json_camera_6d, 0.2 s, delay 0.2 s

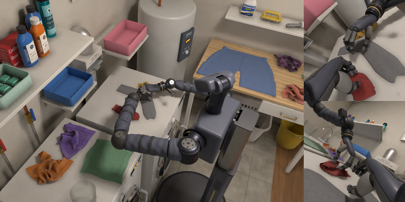R -65 -17 1859, -70 66 27, -60 -34 -72, 41, tips 15 19 125, 21 75 126, 4 75 125, -13 75 122, -28 77 109. L -117 54 1803, -6 72 69, 12 69 -71, 23, tips 14 -28 124, 21 -66 125, 3 -66 125, -13 -67 122, -28 -68 109. Base. Camera 2224, 6 -70 -71
{"right": {"position": [-0.065, -0.017, 1.859], "rotation": [0.383, 0.667, -0.639, -0.602, -0.345, -0.720], "gripper": 0.041, "thumb": [0.015, 0.019, 0.125], "index": [0.021, 0.075, 0.126], "middle": [0.004, 0.075, 0.125], "ring": [-0.013, 0.075, 0.122], "little": [-0.028, 0.077, 0.109]}, "left": {"position": [-0.117, 0.054, 1.803], "rotation": [0.991, -0.042, 0.128, 0.121, 0.690, -0.714], "gripper": 0.023, "thumb": [0.014, -0.028, 0.124], "index": [0.021, -0.066, 0.125], "middle": [0.003, -0.066, 0.125], "ring": [-0.013, -0.067, 0.122], "little": [-0.028, -0.068, 0.109]}, "base": [0.000, 0.000, 0.000]}

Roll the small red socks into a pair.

{"right": {"position": [-0.066, -0.017, 1.859], "rotation": [0.383, 0.667, -0.639, -0.603, -0.344, -0.720], "gripper": 0.041, "thumb": [0.015, 0.019, 0.125], "index": [0.021, 0.074, 0.126], "middle": [0.004, 0.075, 0.125], "ring": [-0.013, 0.075, 0.122], "little": [-0.028, 0.077, 0.109]}, "left": {"position": [-0.114, 0.075, 1.781], "rotation": [0.991, -0.045, 0.126, 0.105, 0.843, -0.528], "gripper": 0.033, "thumb": [0.015, -0.022, 0.124], "index": [0.021, -0.071, 0.125], "middle": [0.004, -0.071, 0.125], "ring": [-0.013, -0.071, 0.122], "little": [-0.028, -0.074, 0.109]}, "base": [0.000, 0.000, 0.000]}
